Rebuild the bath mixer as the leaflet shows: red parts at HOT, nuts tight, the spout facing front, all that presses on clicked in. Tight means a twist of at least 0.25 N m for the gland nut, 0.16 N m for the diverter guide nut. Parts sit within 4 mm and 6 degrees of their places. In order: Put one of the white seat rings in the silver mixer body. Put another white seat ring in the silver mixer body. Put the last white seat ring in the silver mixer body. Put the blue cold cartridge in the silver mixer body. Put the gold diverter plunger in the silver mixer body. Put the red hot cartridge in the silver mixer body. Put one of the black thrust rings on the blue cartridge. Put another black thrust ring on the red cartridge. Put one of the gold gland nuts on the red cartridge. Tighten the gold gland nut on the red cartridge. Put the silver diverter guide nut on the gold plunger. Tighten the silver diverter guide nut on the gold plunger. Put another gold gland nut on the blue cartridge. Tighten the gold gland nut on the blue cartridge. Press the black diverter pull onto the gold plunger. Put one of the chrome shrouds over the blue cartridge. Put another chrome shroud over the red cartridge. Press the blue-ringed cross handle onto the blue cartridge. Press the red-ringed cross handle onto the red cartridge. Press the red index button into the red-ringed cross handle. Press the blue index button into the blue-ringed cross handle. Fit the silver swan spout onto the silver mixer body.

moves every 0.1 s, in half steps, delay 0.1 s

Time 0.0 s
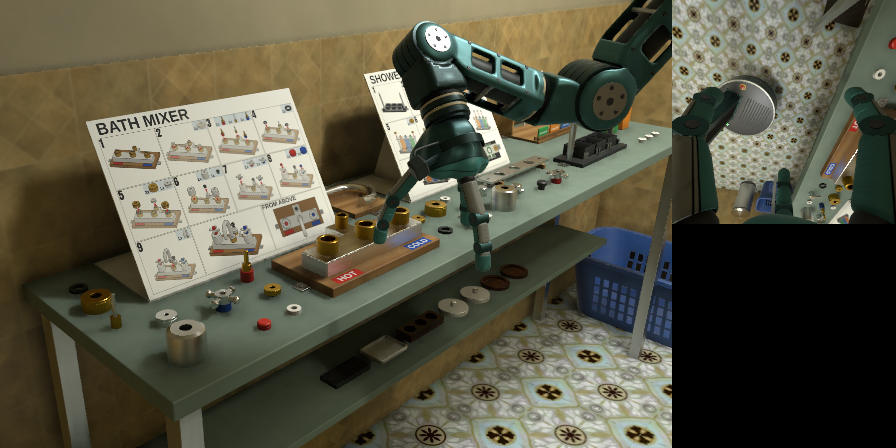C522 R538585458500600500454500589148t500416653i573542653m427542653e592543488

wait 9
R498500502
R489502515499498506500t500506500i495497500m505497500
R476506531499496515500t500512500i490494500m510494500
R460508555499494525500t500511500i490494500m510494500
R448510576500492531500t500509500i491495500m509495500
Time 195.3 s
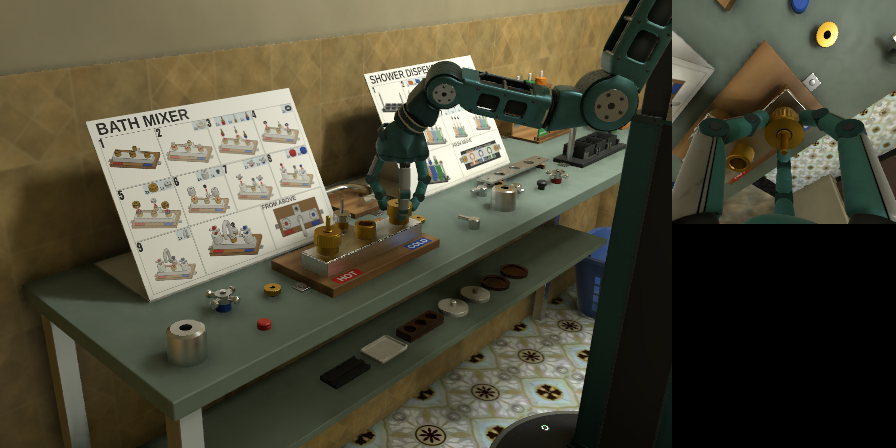C522 R532607543500600500589500453041t500472653i525515653m474515653e613553528

Rt500521490i471484484m530483484
R500500500500502500500t500523489i469482482m532482481
R500498502500516500500
R500498500500530500500
R500498500500538500500
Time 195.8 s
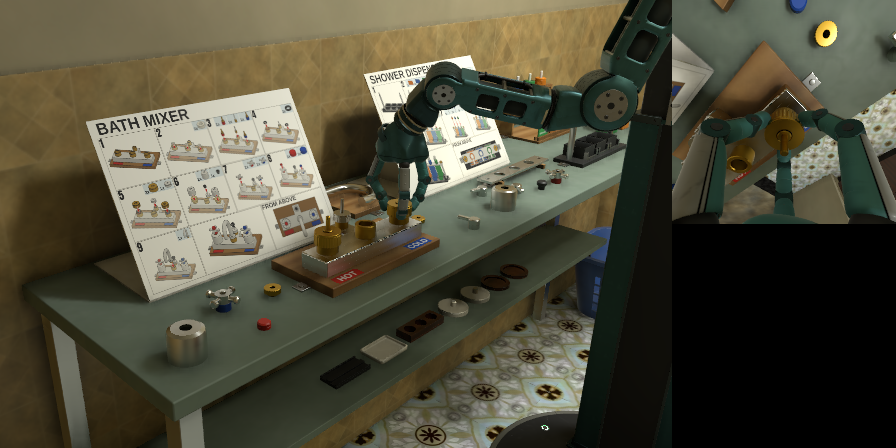C522 R532607543500600500585500447039t500473652i524514652m475514653e612553527

R500498500500538500500i470483483
R500498500500538500500
R500498500500538500500
R500498500500538500500
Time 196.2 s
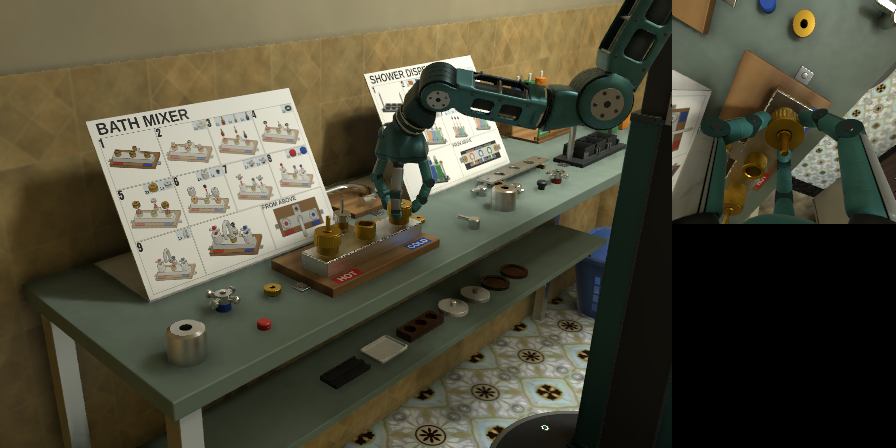C522 R532607543500600500567500426039t500473652i524514652m475514653e609552526

R500498500500540500500
R498498500500540500500
R500498500500538500500
R500498500500538500500
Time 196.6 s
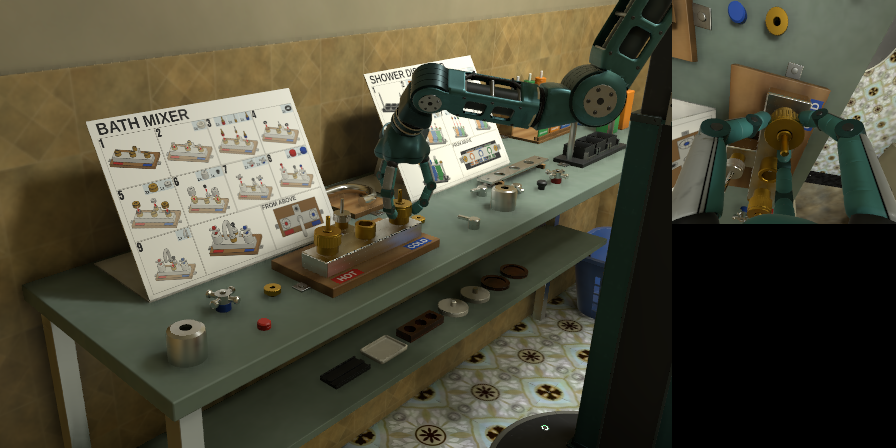C522 R532607543500600500544500410039t500473652i524514652m475514653e605551525

R500498500500540500500
R500498500500540500500
R500498500500540500500i469484483m532483482
R498498500500540500500i469484483m532483482
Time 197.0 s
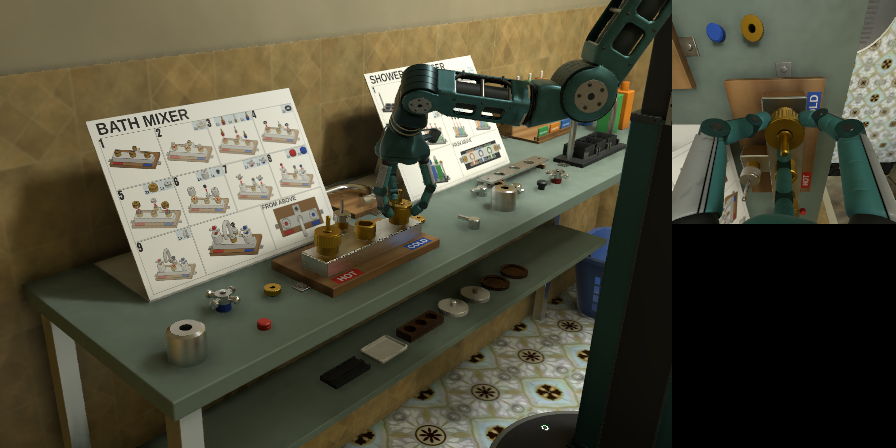C522 R532607543500600500518500402039t500473652i524514652m475514653e601548525

R498498500500538500500i469484483m532483482
R500498500500530500500i469484483m532483482
R500498498500520500500i469484482m532483482
R498498498500516500500t500521490i469484482m532483482
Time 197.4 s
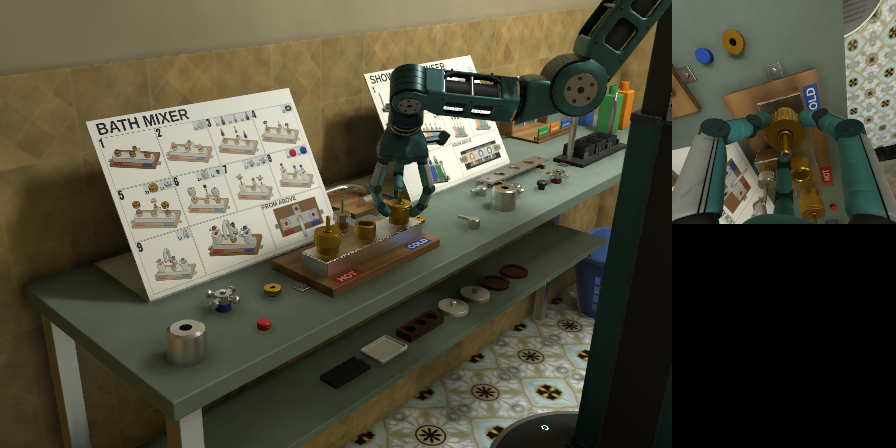C522 R532607543500600500495500400039t500474652i524514653m475514653e597546525

R498498498500516500500i469484482m532483482
R500500500500500500500i469484482m532483482
Ri469484482m532484482
Ri469484482m532484482
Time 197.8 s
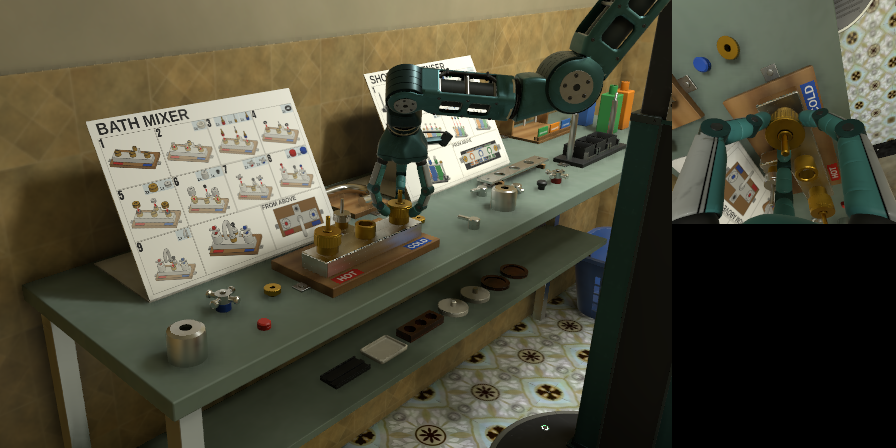C522 R532607543500600500493500400039t500474651i524514652m475514653e597546525

Ri469484482m532484482
Ri468485482m532484482
Ri468485482m532484482
R500500500500510500500i468485482m532484482
R500500500500522500500i468485482m532484482
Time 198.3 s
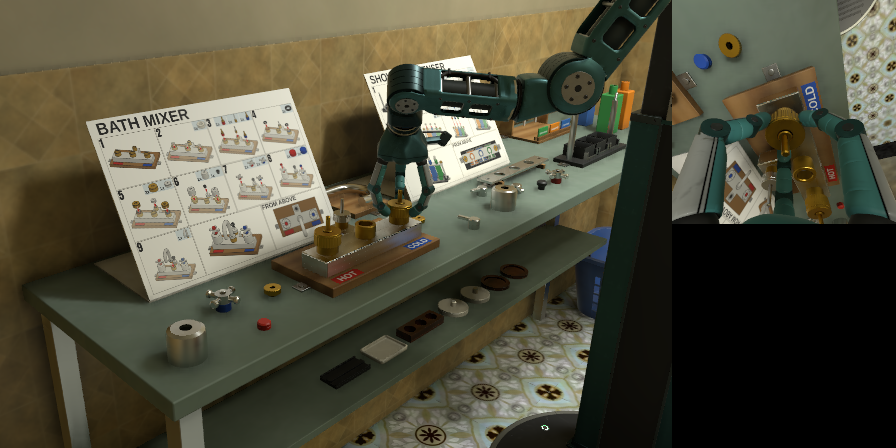C522 R532607543500600500491500400039t500474651i525514653m475514653e596546525

R500500500500524500500i468485482m532484482
Ri468485482m532484482
Ri468485482m532485482
Ri468485482m532485482
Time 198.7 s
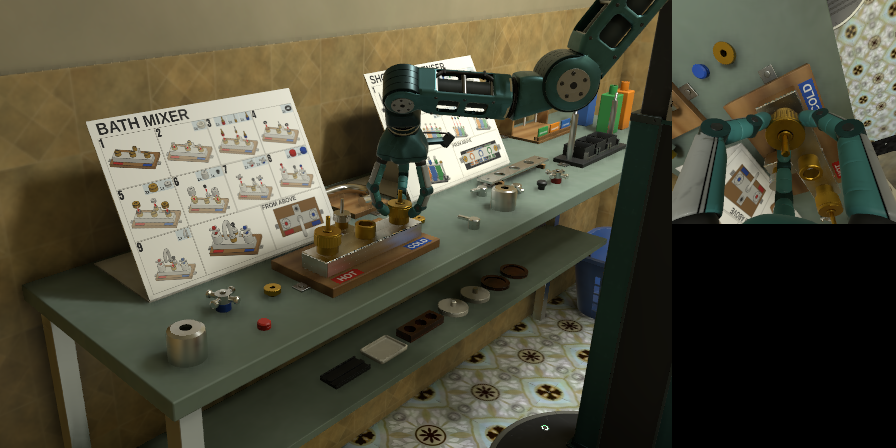C522 R532607543500600500482500402039t500474651i525514653m475514653e595545525

Rt500519491i469486483m531485483
R500498498t500510496i484493494m516493494
Rt500499500i500500501m500500501
Ri501500500m499500500
R500496500t500499500i501501500m499501500
R500498500500498500500t500499500i501500499m499501499
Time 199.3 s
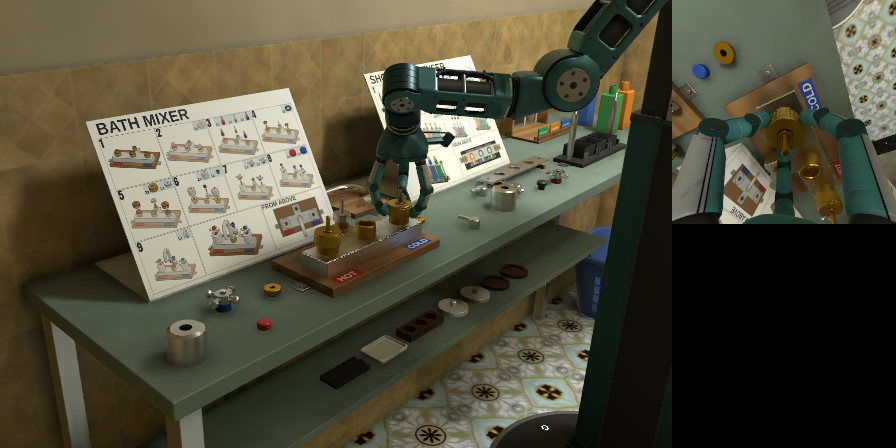C522 R532607543500600500481500402044t500471652i527515653m473515653e595545525

R500502500500492500500t500498499i502501499m498501499
R500504500500482500500t500491500i506504499m494503499
R500502500502472500500
R502500500502464500500t500495501i504502500m496502500
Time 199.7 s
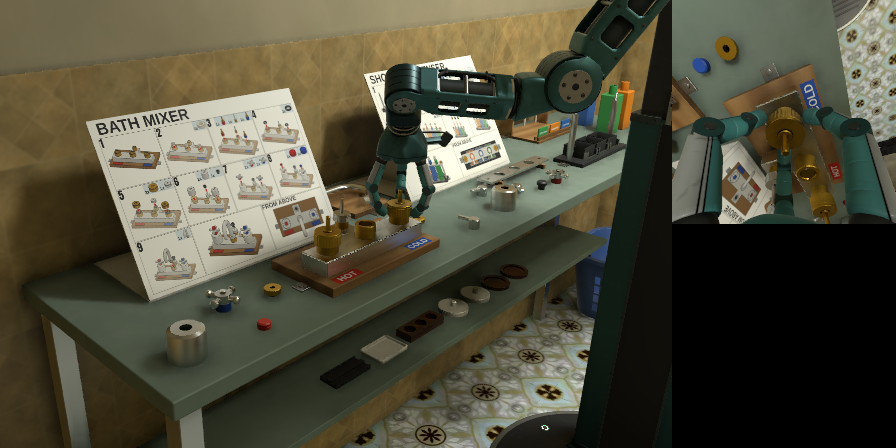C522 R532607543500600500493500400055t500464652i532518652m469518652e597546525

R502500500500462500500
R500500500500462500500
R500500500500462500500
R500500500500462500500
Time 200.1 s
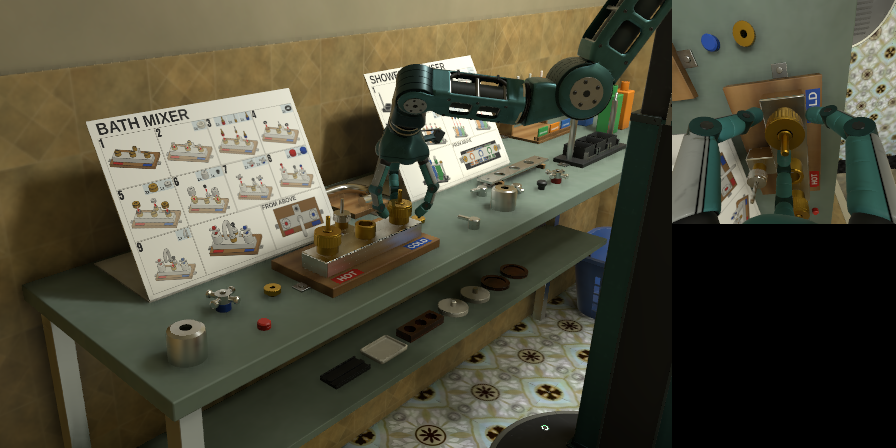C522 R532607543500600500521500402058t500463652i533519652m468519652e601549525

R500500500500462500500t500499500
R500500500500462500500
R500500500500462502500
R500498498500462502500
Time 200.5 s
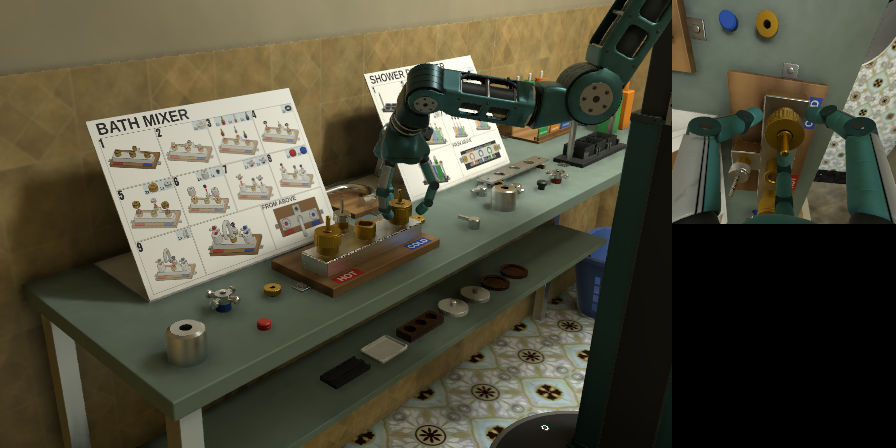C522 R532607543500600500547500412058t500462652i533519652m468519652e606551526

R502500498500462500500
R500500500500462500500
R500500500500462500500
R500500500498462500500
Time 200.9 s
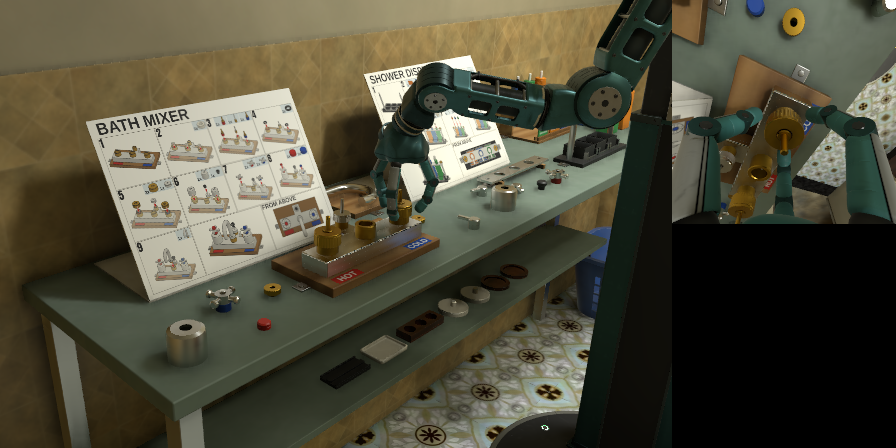C522 R532607543500600501569500428058t500462652i533519652m468519652e610552526

R500500500498462500500
R500500500500462500500
R500498500500462500500
R500500500500464500500
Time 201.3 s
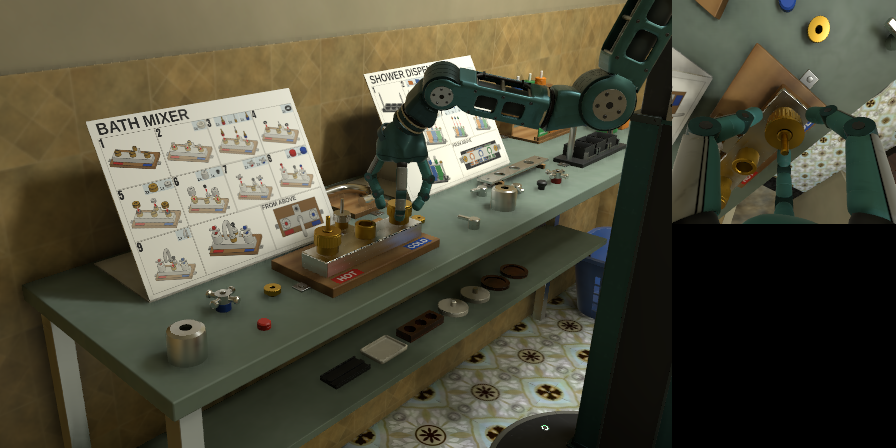C522 R532607543500600500587500450058t500462652i533519652m468519652e612553527

R500500500500468500500
R500500500500476500500
R500500500500482502500
R502500500500490500500
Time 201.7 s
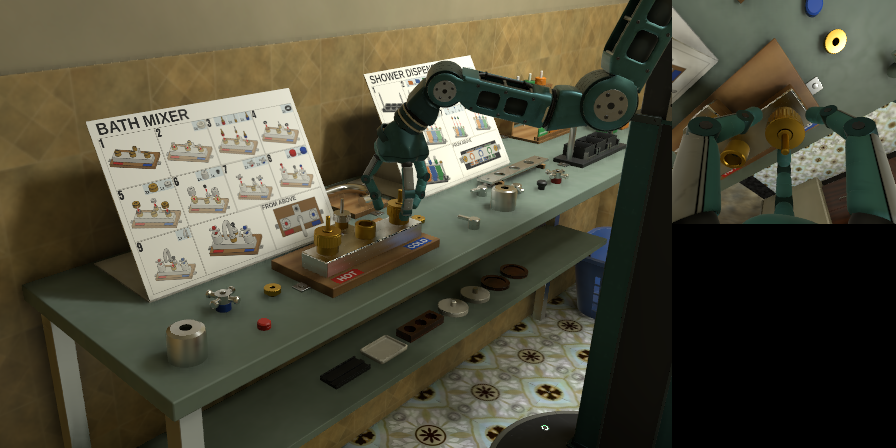C522 R532607543500600500594500467058t500462652i533519652m468519652e614554528

R502500500
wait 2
Rt500503500i497498500m503498500
Rt500505500i496497500m504498500
R500502500m504498500
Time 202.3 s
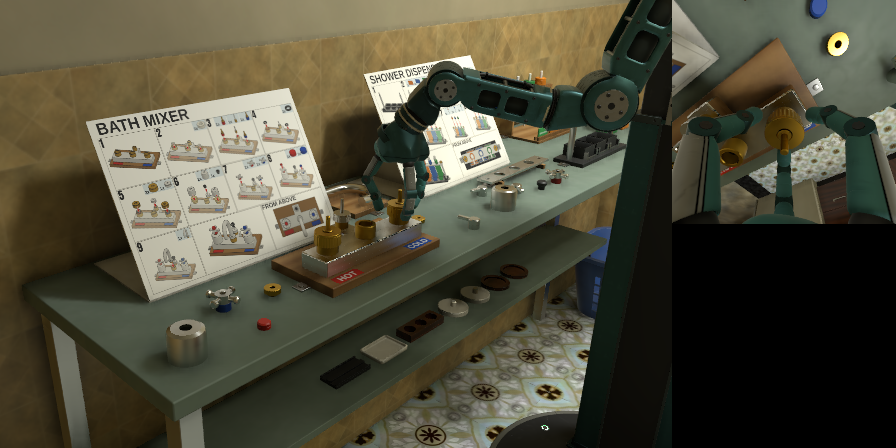C522 R532607543500600500595500469056t500464652i531518652m469518652e614554528

Rt500505500i496497500m504498500
Rt500505500i496498500m504498500
Rt500505500i496498500m504498500
Rt500505500i496497500m504498500
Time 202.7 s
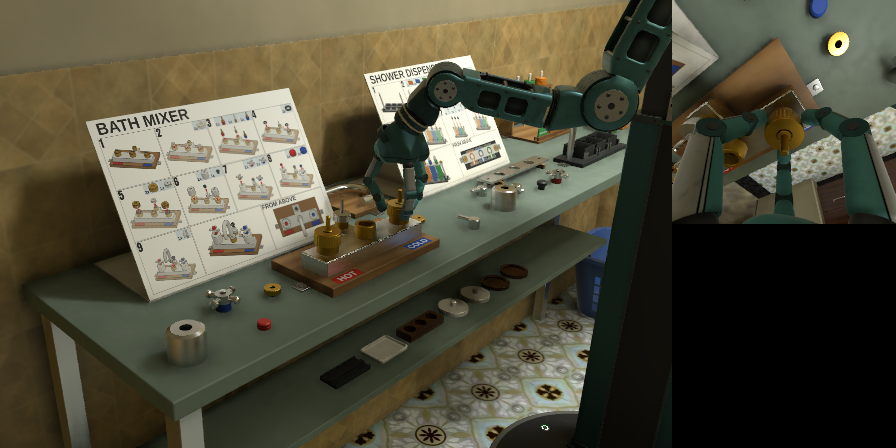C522 R532607543500600500595500469044t500470652i527515653m473515652e614554528

Rt500501500i499499500m501499500
Rt500510496i487493494m513493494
R500500500t500519492i476486488m524486488
R500500500500504500500t500524489i471483483m530483483
R500498500500516502500
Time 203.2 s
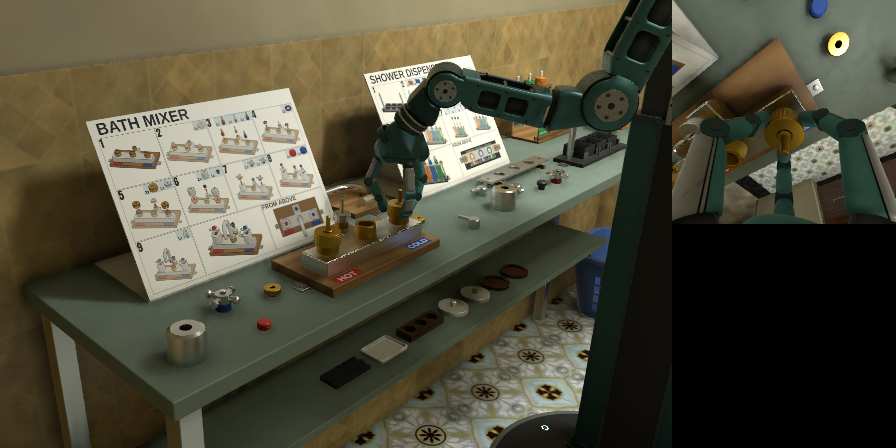C522 R532607543500600500595500468039t500473652i524514652m475514652e614554528

R498498500500530502500
R498498500500538500500m528484484
R498498500500538500500i473485485
R502500500500490500500
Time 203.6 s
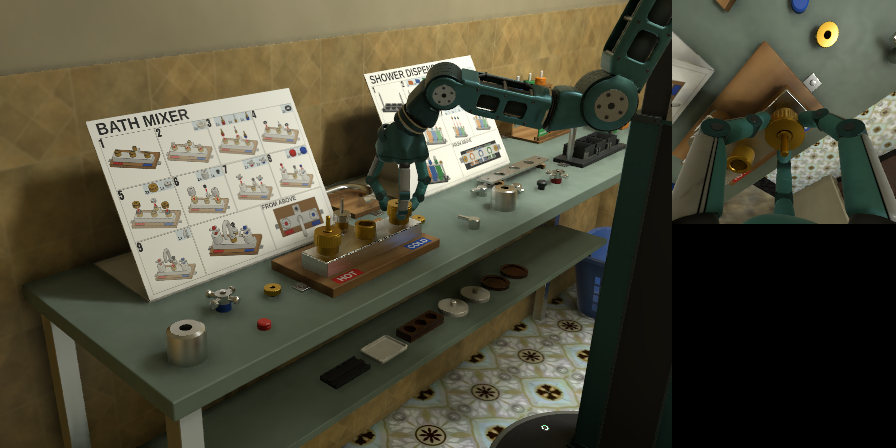C522 R532607543500600500585500447039t500474652i524514652m475514652e612553527

hold
hold
Rt500520490i472484484
hold
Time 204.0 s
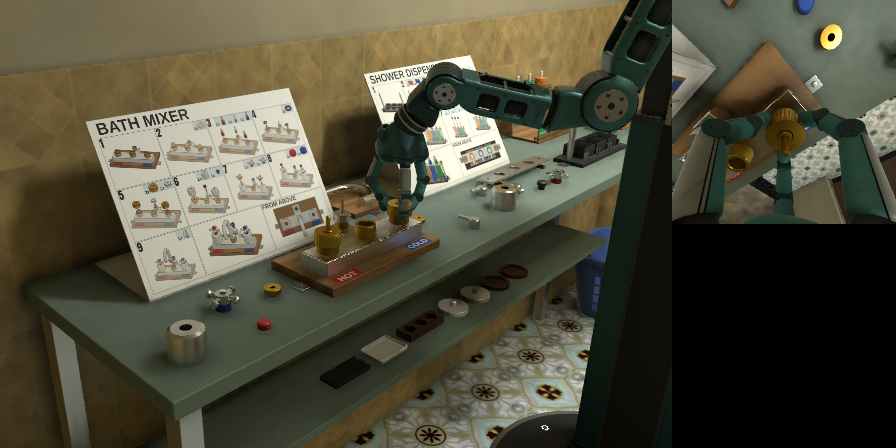C522 R532607543500600500590500457039t500474652i524514652m475514652e613554528

R502500500500504500500
R502500500500516500500
R502500500500522500500
hold
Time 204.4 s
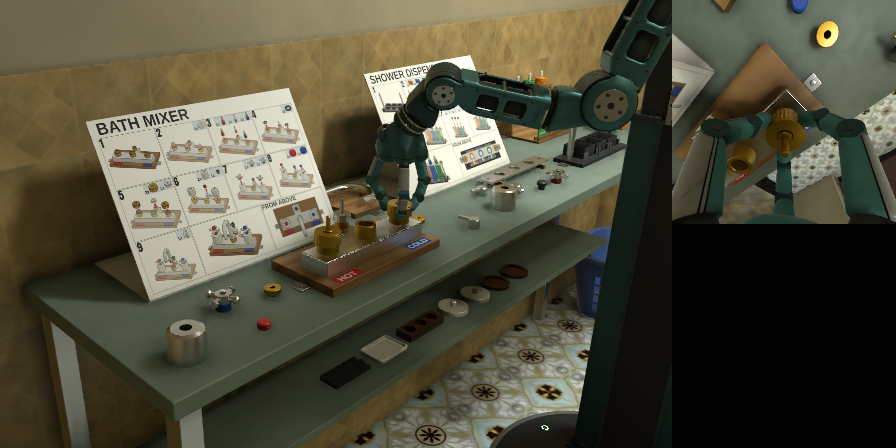C522 R532607543500600500586500448039t500474651i524514652m475514652e613553527

hold
hold
Rt500512495i482490492m519490492
R502498498t500502499i497498499m504498499
Rt500499500i501500500m499500500
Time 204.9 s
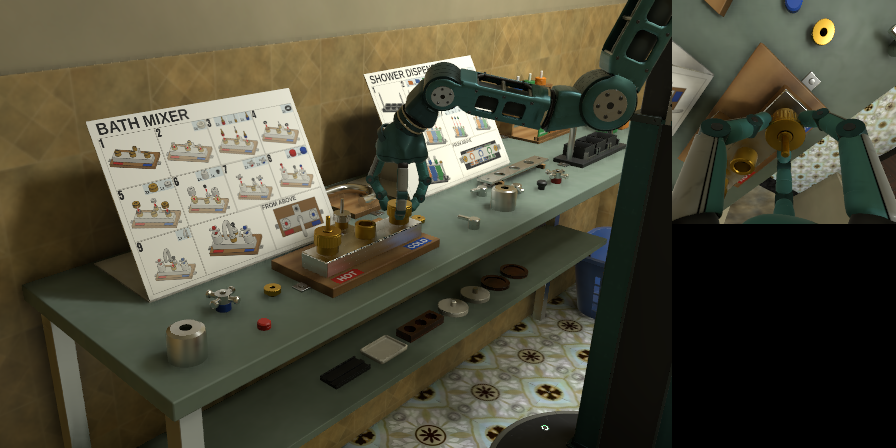C522 R532607543500600500585500448039t500474651i525514652m475515652e613553527

R502498500t500499500i501501500m499501500
R502498500500498500500t500499500i501501500m498501500
R500500500500492500500t500499500i501501500m498501500
R500502500500482500500t500493500i505503500m495503500
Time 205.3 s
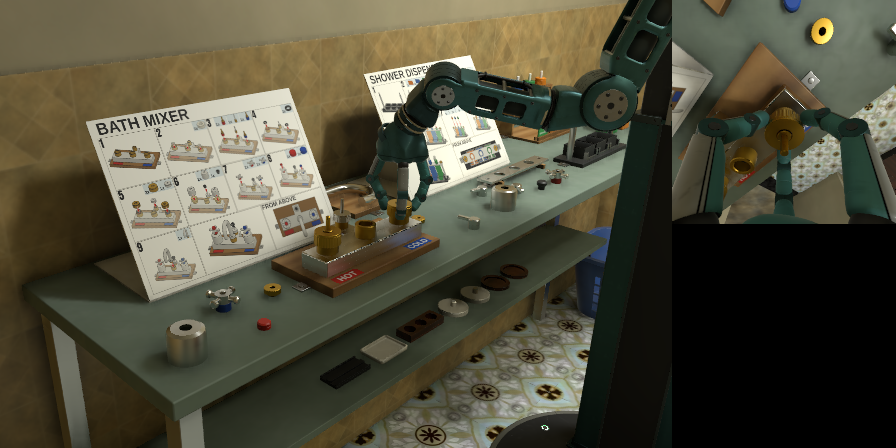C522 R532607543500600500586500449045t500471652i527516652m473516652e613553527

R502500500500476500500t500491500i505503500
R502498500500474500500t500493500
R500498500500478500500t500498500
R500500500500484500500
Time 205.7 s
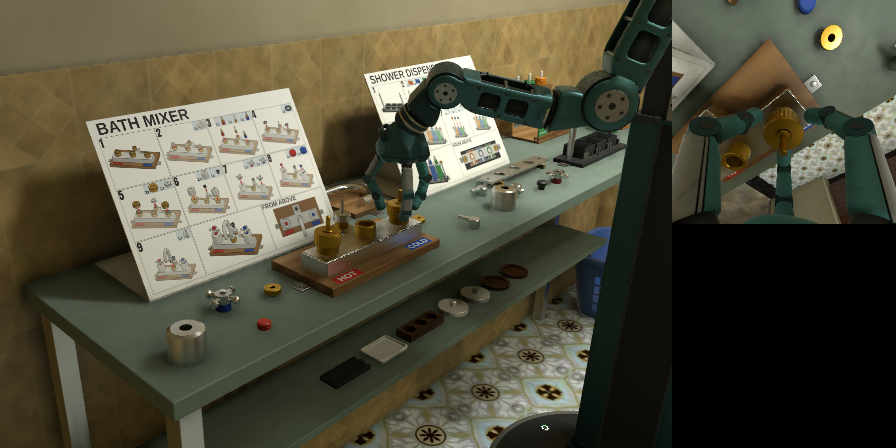C522 R532607543500600500593500464057t500462652i532518652m468518652e614554528

R500500500500490500500
R500500500500494500500
hold
hold
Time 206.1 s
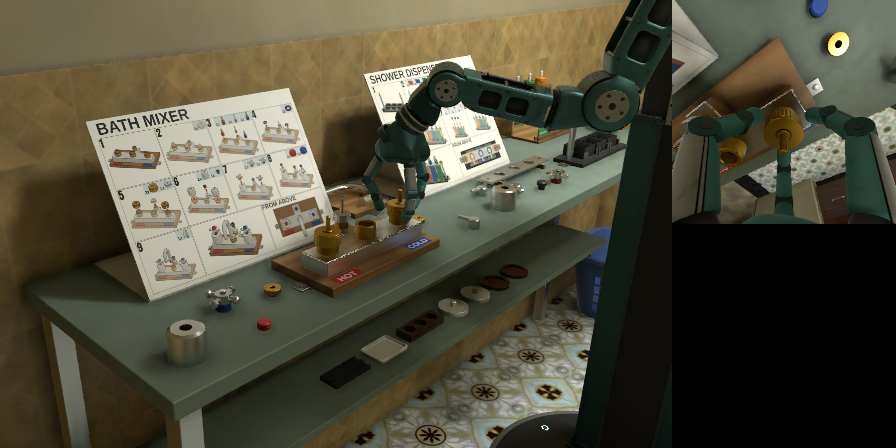C522 R532607543500600500595500470057t500463652i532519652m468518652e614554528

R498498500t500502500i498499500m502499500
Rt500504500i496498500m504498500
hold
R500500500500502500500t500504500i496498500m504498500
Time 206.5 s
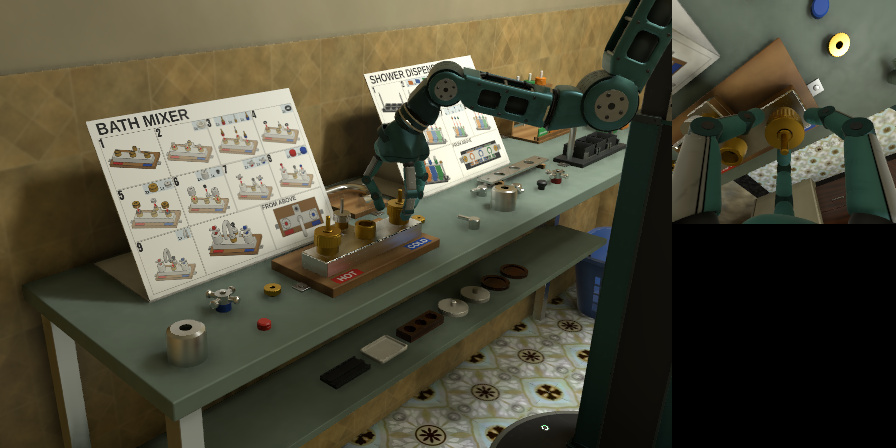C522 R532607543500600500595500470051t500466652i529517652m471517652e614554528

R500500500500516500500t500504500i496498500m504498500
R500500500500530500500t500504500i496498500m504498500
R500500500500538500500t500504500i496498500m504498500
R500500500500538500500t500504501i496498500m499500500
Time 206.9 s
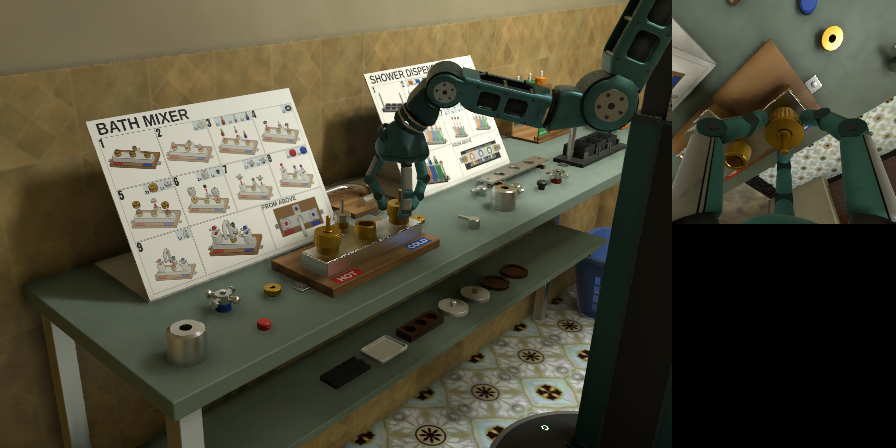C522 R532607543500600500589500453043t500471652i526515653m474515653e613553528

R500500500500538500500t500503499i495497498m505497498
R500500500502538500500t500511496i483490493m517490493
R500500498502538500500t500520491i473485486m528484486
R498498500500540500500t500523489i471483483m530483483
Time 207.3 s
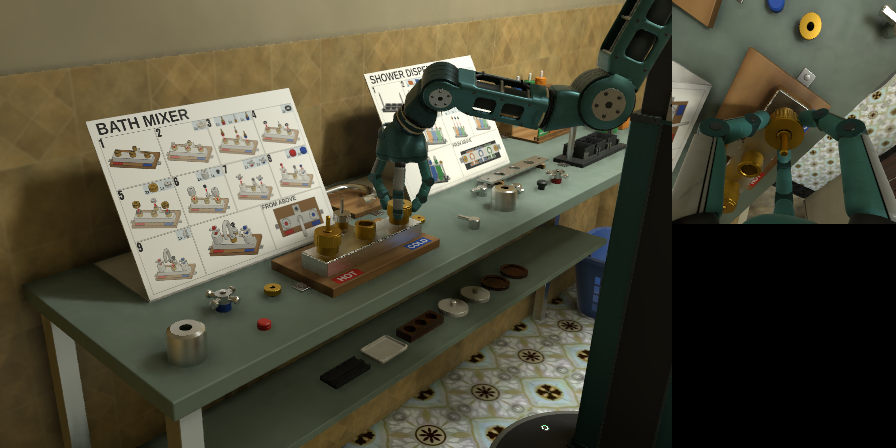C522 R532607543500600500573500431040t500472652i524514652m475514652e611553526

R498498500500540500500
R500500500500496500500i473485484
Ri474485485
hold
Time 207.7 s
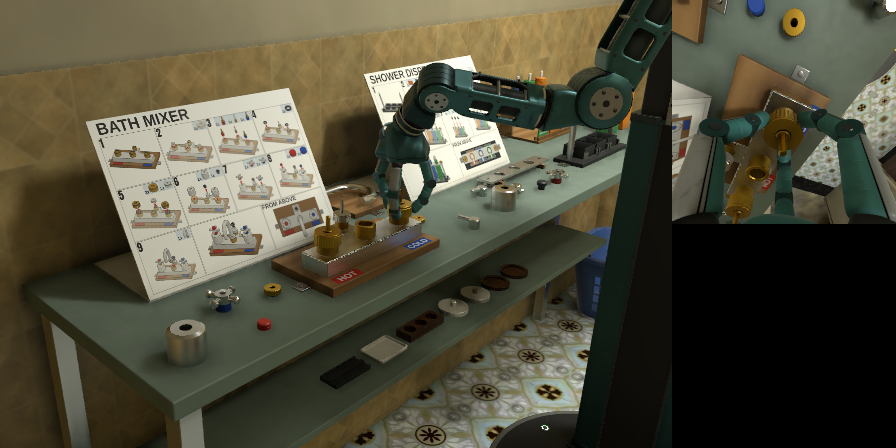C522 R532607543500600500569500428039t500472652i523513652m475514652e610553526

hold
hold
R498500500500514500500
R498500500500524500500
R498500500500520500500
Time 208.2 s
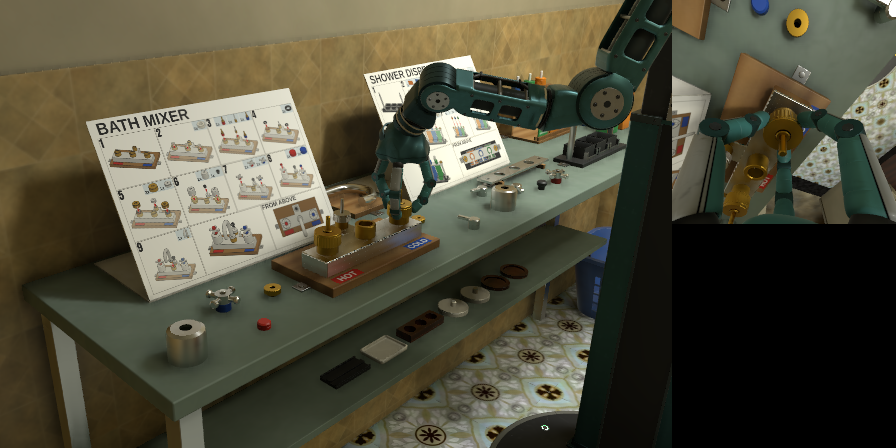C522 R532607543500600500565500424039t500472652i523513652m475514652e609552526

hold
hold
hold
R500498500t500517493i479488490m522486489
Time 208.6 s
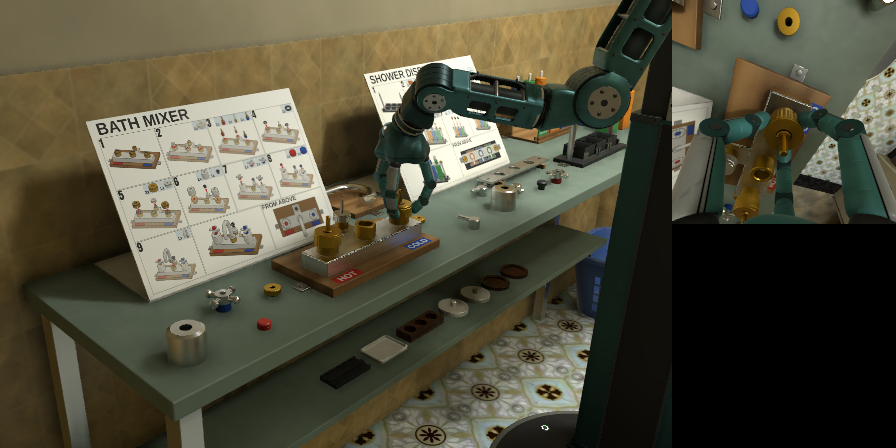C522 R532607543500600500561500420039t500473652i524514652m475514652e609552526

Rt500506498i492496497m508495497
R500496500t500499500i501500500m499500500
R500494500t500499500
R502478500t500498500i501500500m499501500
R502460500t500498500i501501500m499501500
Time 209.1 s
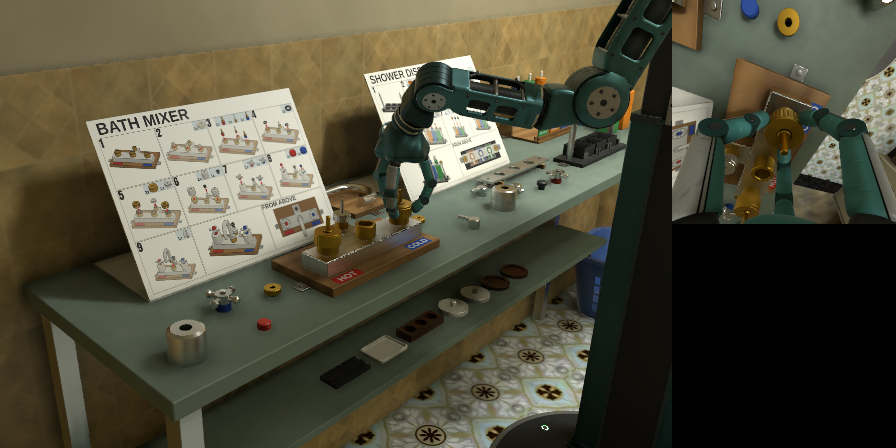C522 R532606543500600500560500420043t500471652i526515652m473516652e608552526

R507442505t500494500i505503500m496502500
R517436515t500493500i506504500m495503500
R540456535
R562484555
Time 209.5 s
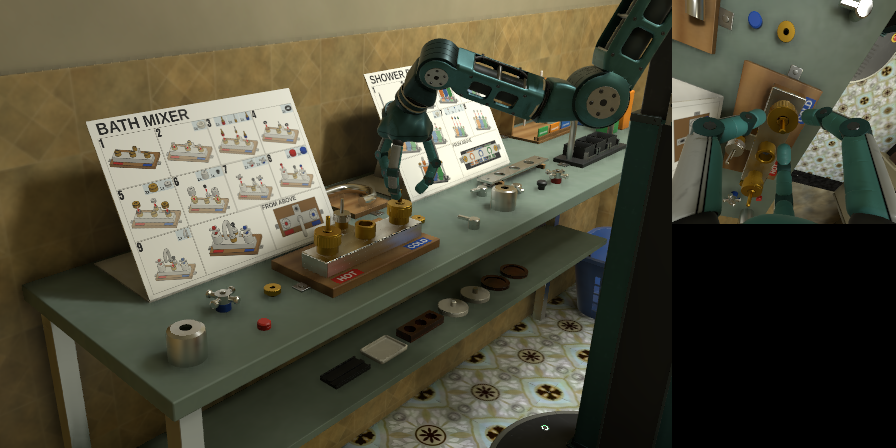C522 R534594545500600500560500420054t500464652i530518652m469518653e610553527

R577512570
R582528573
R577534568
R567532558
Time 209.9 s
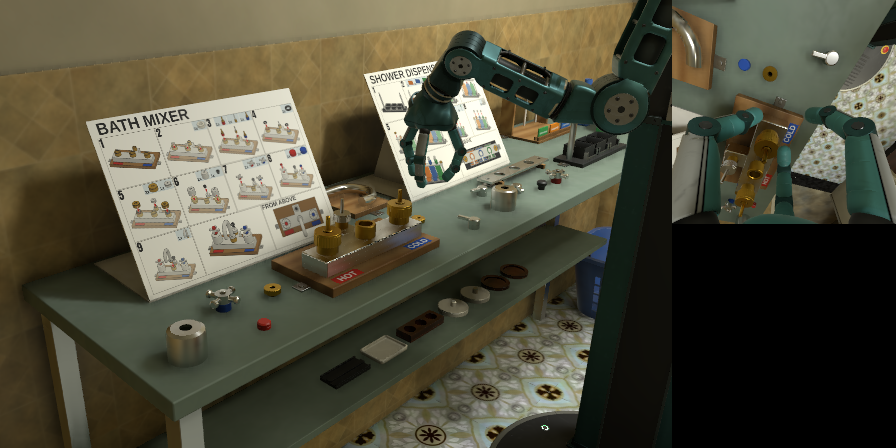C522 R550597559500600500560500420058t500463652i532518652m468519653e624556529

R549526543
R532518528
R513508514
hold
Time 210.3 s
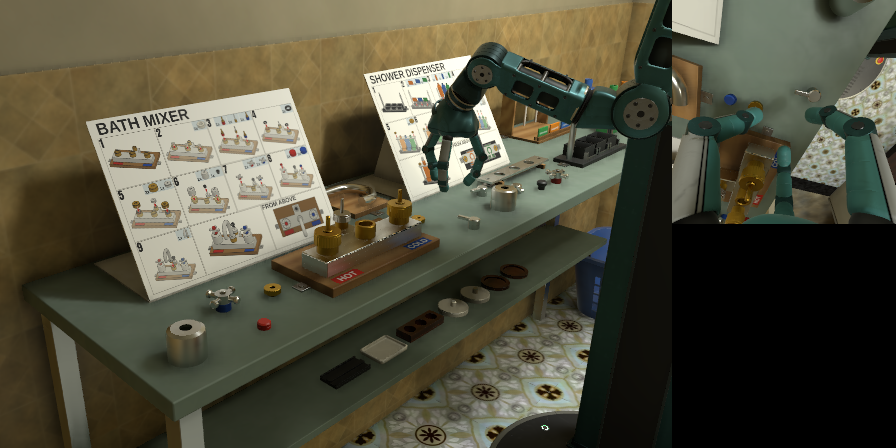C522 R560602568500600500560500420058t500463652i532518652m468519653e630557529

R500500500
hold
R502500502t500502501i498499500m503499500
R513500512500506500500t500507501i493496500m507496500
R530502527500514500500t500505500i496498500m504498500
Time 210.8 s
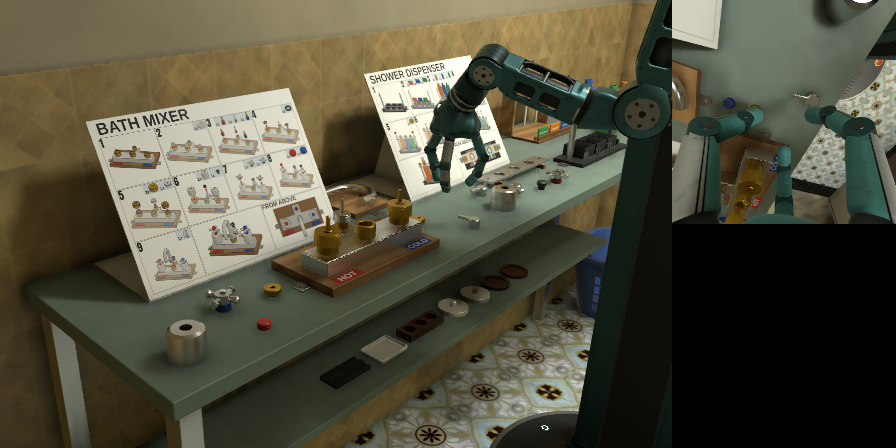C522 R561602569500600500559500419053t500465653i530517652m470517653e630557529

R552504547500524500500t500512496i484491494m516491494
R570506563500532500500t500503500i499499500m502499500
R580508572500538500500t500503501i498499501m502499501
R582508573502538500500t500506499i492495498m508495498
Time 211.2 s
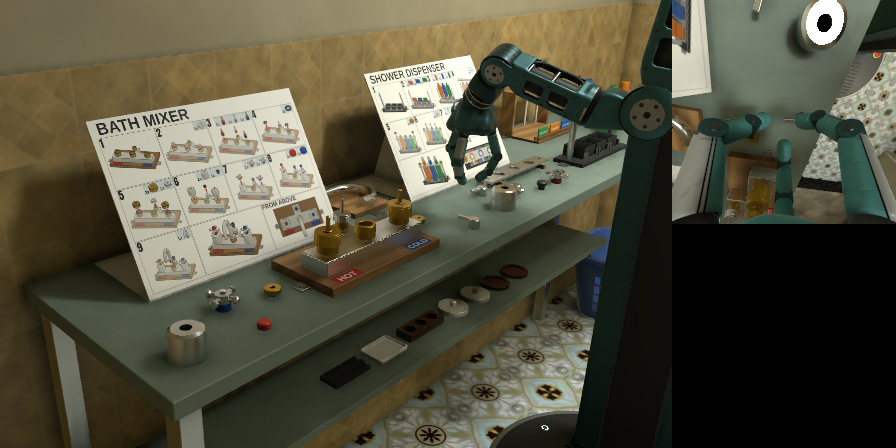C522 R574603581500600499540500408037t500472652i523513651m477513652e635558528

R582506573502538500500t500524488i470483482m530483482
R584506573502538498500t500503499i497498499m504498499
R584508575500538498500t500492504i511506505m489506505
R582508575500538498500
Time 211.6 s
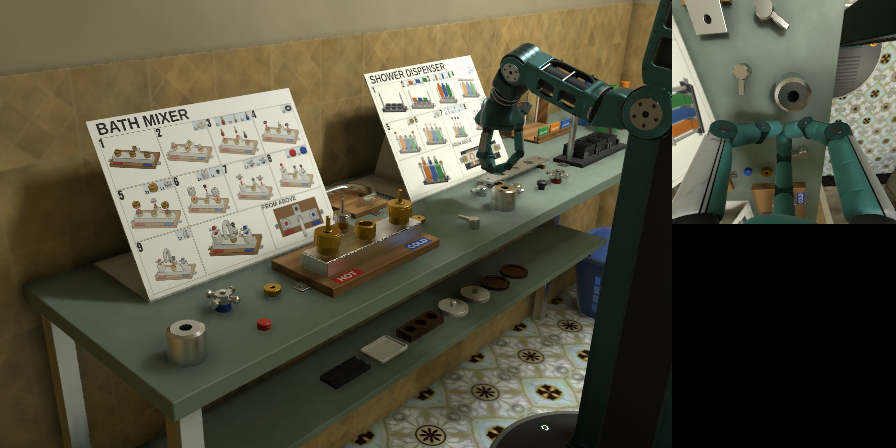C522 R591605596500600500513500401017t500480650i514508648m487508649e636558529

R582508575502538498500
R582506573502538500500
R582508573502538500500
R580512574502538498500
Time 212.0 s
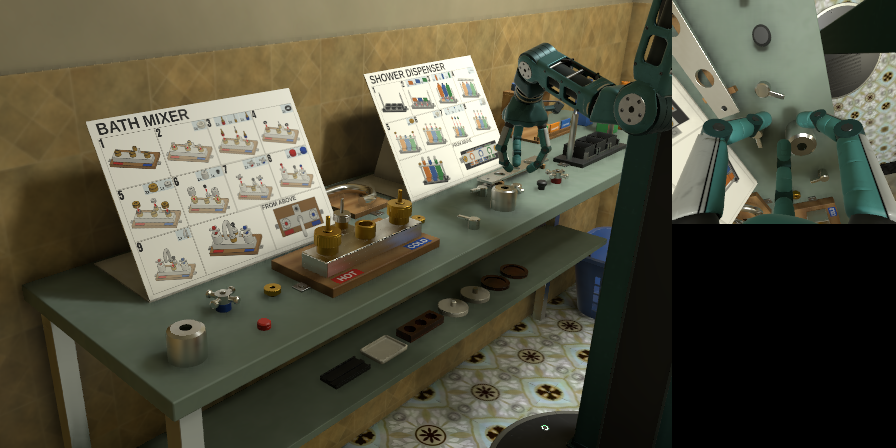C522 R609607612499600500486499401035t500474653i523513652m478513652e635557535

R575522571502536498500
R568530562502532500500
R549536543502524500500
R530538527502514498500
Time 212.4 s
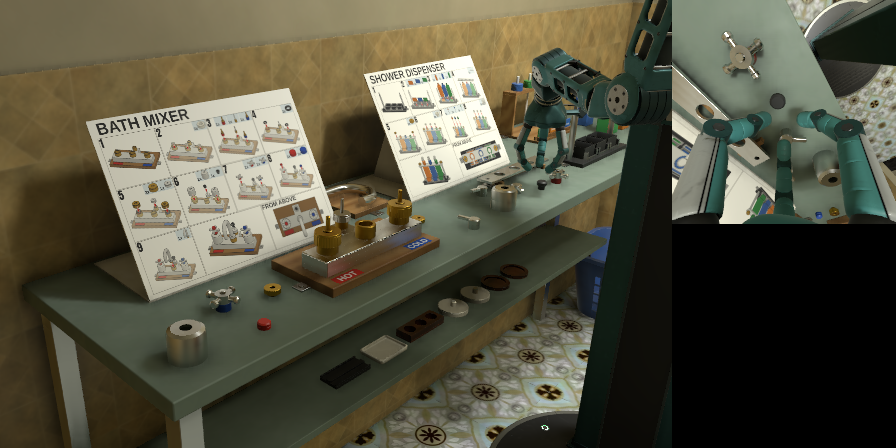C522 R622612624499600500463500407035t500474653i523513652m477513652e634555544

R512528510
R503514504
R500504500500500500500
hold
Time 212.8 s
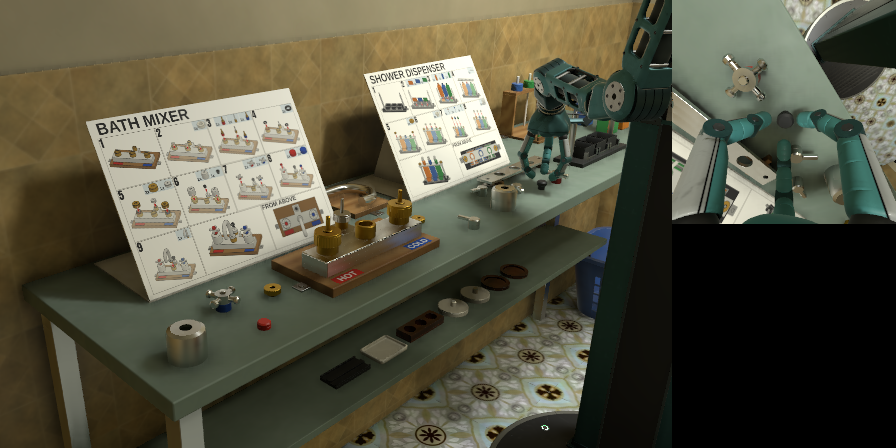C522 R624616626500600500461500408035t500474653i523513652m477513652e634555546

hold
R500512498
R499524496
R499528496
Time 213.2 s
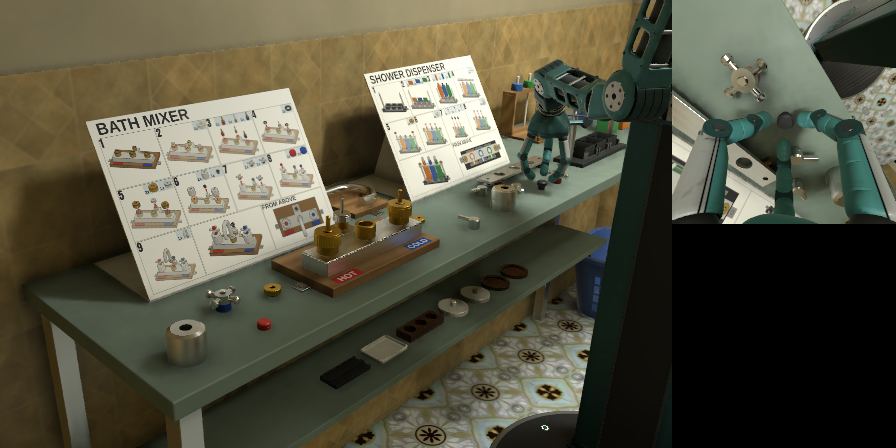C522 R624619626500600500461500408035t500474653i523513652m477513652e634555546

R500522498
R500512500
hold
hold
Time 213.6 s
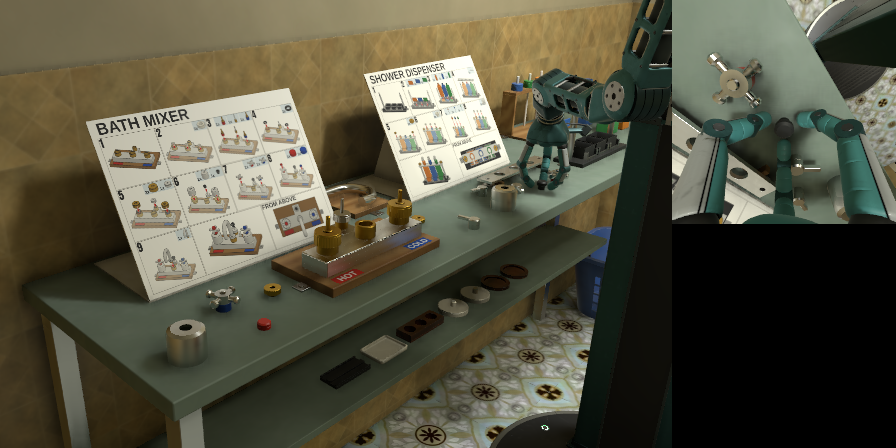C522 R624622625500600500461500408035t500474653i523513652m477513652e634555546

hold
Rt500506500i497498501m504498501
hold
Rt500506500i496498500m504497500
Rt500506500i495497500m506497500
Rt500505500i495497500m506497500
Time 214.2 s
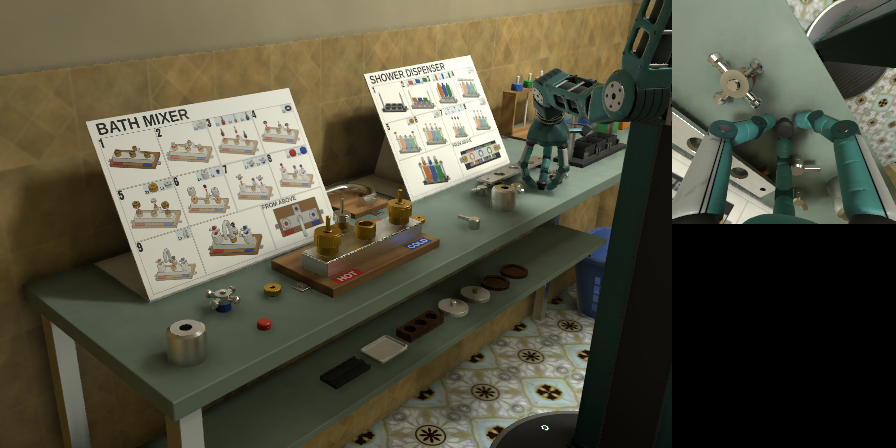C522 R624622625500600500461500408026t500480653i519511653m481511653e634555546

Rt500506500i495497500m505497500
Rt500504498i495497497m505497497
Rt500509495i488493493m513493492
Rt500515491i481489488m520489487
